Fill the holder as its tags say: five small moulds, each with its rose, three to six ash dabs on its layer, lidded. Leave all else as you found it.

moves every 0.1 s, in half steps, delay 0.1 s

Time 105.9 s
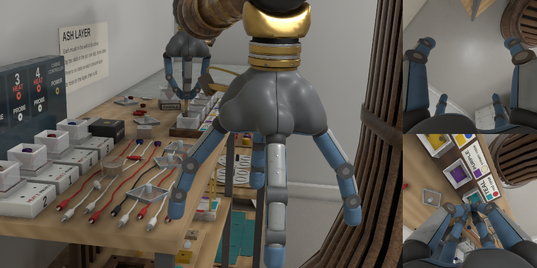C517 R493575605500600500507500400000t500492678i512500679m500509678r488500679e526472698 L521569393500600500503500600195t500610679i610500679m500390679r390500679e502510494

R512486499
R522486498
R532498495
R524510495
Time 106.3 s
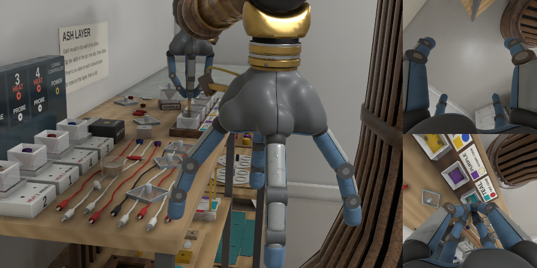C517 R496573604500600500507500400000t500492678i512500679m500509678r488500679e527472699 L521569393500600500503500600195t500610679i610500679m500390679r390500679e502510494

R508516499
R502500496
R501484490
R498488478
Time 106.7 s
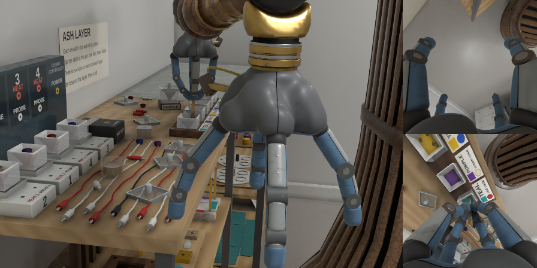C517 R498574603500600500507500400000t500491678i512500679m500509678r488500679e527474699 L522569393500600500503500600195t500610679i610500679m500390679r390500679e502510494

R497498472
R498510480
R499514492
R502496500
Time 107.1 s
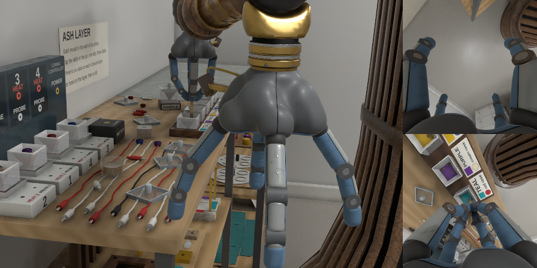C517 R497575599500600500507500400000t500492678i512500679m500509678r488500679e524475695 L521569393500600500503500600195t500610679i610500679m500390679r390500679e502510494

R502476502
R489466507
R477464514e495470509
R483478512e494476505
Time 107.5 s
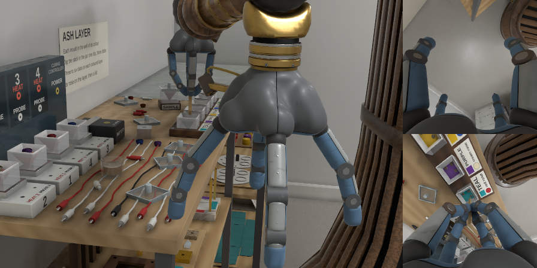C517 R495570600500600500507500400000t500491678i512500679m500509678r488500679e524473696 L522569393500600500503500600195t500610679i610500679m500390679r390500679e502510494

hold
hold
hold
hold
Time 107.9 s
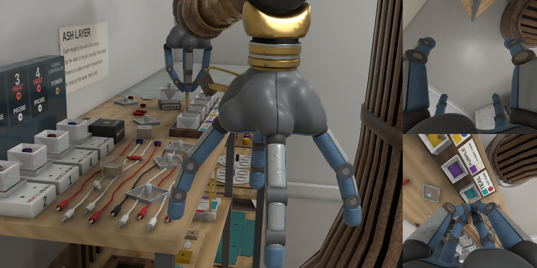C517 R493568601500600500507500400000t500491678i512500679m500509678r488500679e523470697 L521569393500600500503500600195t500610679i610500679m500390679r390500679e502510494

R502498500
hold
R502498498
hold
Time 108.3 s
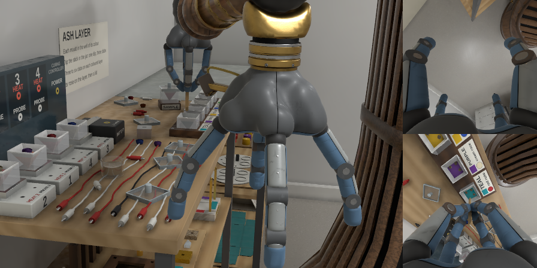C517 R493568601500600500507500400000t500491678i512500679m500509678r488500679e523470697 L522569393500600500503500600195t500610679i610500679m500390679r390500679e502510494

R502500500
hold
hold
R493492495
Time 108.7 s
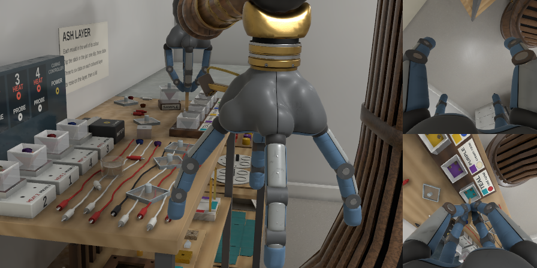C517 R493568600500600500507500400000t500491678i512500679m500509678r488500679e523470697 L522569393500600500503500600195t500610679i610500679m500390679r390500679e502510494

R482486486502500500500
R467490473508500501500
R454498461516500502500
R442508450522500502500
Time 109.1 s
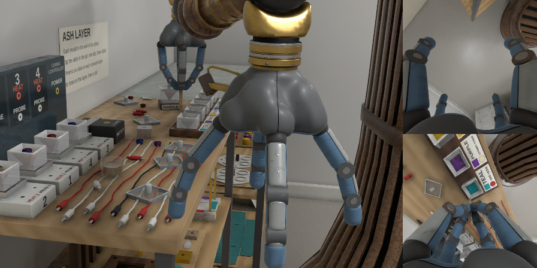C517 R487566596500600504507504400000t500491678i512500679m500509678r488500679e518470692 L522569393500600500503500600195t500610679i610500679m500390679r390500679e502510494

R436516444528500501500
R436520444530502503500
R438522446530500503500e426500367
R449524455524500503500e445502383
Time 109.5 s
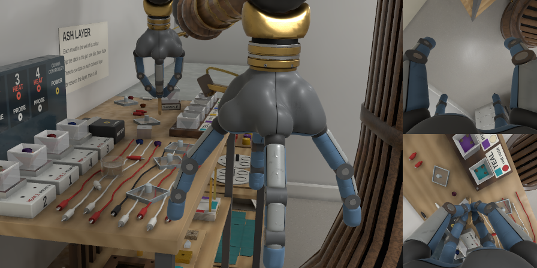C517 R473570585500597525506525403000t500491678i512500679m500509678r488500679e499471668 L521569392500600500503500600195t500610679i610500679m500390679r390500679e502510494

R460524464517500504500
R474522481510500503500
R487518493
R496510498
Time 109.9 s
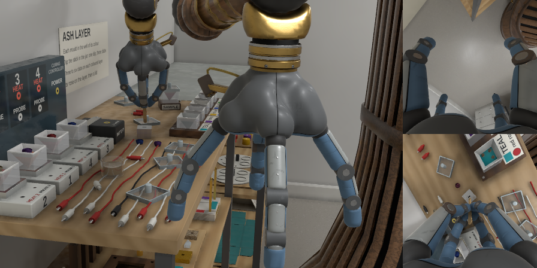C517 R464575579499593537506537407000t500491678i512500679m500509678r488500679e490472647 L521569392500600500503500600195t500610679i610500679m500390679r390500679e502510494

hold
hold
hold
R504504504
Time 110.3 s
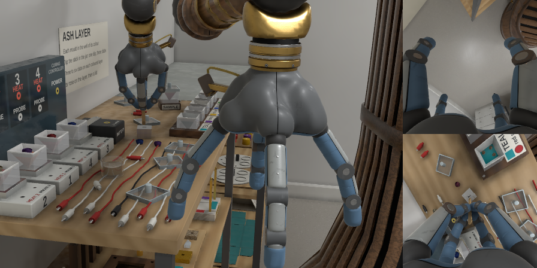C517 R464576578499593537506537407000t500491678i512500679m500509678r488500679e490473646 L522569392500600500503500600195t500610679i610500679m500390679r390500679e502510494

R505510506500500500500
R503510506
R503508508
R503506510
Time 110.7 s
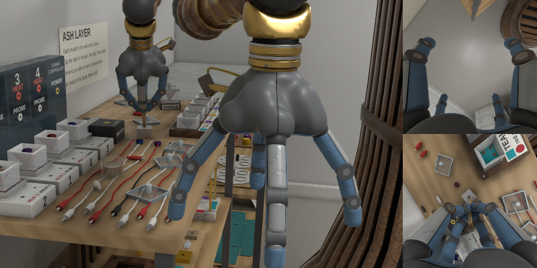C517 R464578579499593537506537407000t500491678i512500679m500509678r488500679e491474646 L522569392500600500503500600195t500610679i610500679m500390679r390500679e502510493

R501504510
R501502508
R503502508498500500500
R501500514486500499500
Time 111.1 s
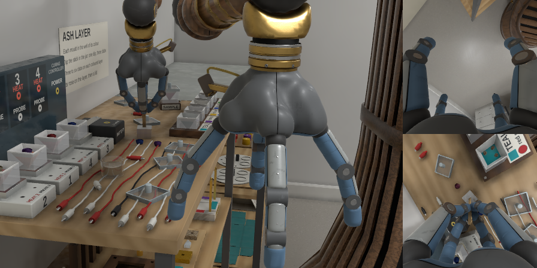C517 R464580581499593536506536407000t500491678i512500679m500509678r488500679e491474648 L521569392500600500503500600195t500610679i610500679m500390679r390500679e502510494

R502498522474500497500
R501500528468500497500e540504588
R501502528466500498500e545506588
R501506526466500498500
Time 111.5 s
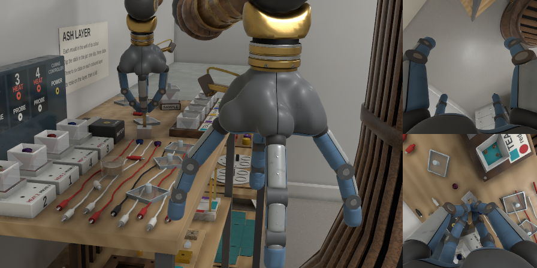C517 R464580584500598518507518402000t500491678i512500679m500509678r488500679e497475661 L522569393500600500503500600195t500610679i610500679m500390679r390500679e502510494

R498510522468500499500
R499512514480500500500
R501512506
R502508500
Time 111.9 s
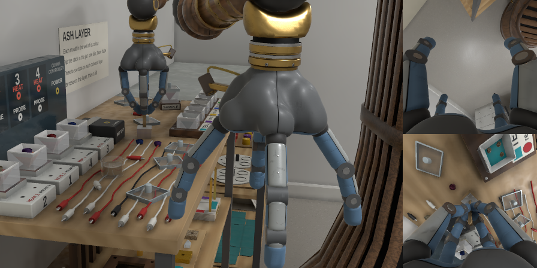C517 R464583588501600499507499400000t500491678i512500679m500509678r488500679e508479676 L522569393500600500503500600195t500610679i610500679m500390679r390500679e502510493

hold
hold
hold
hold
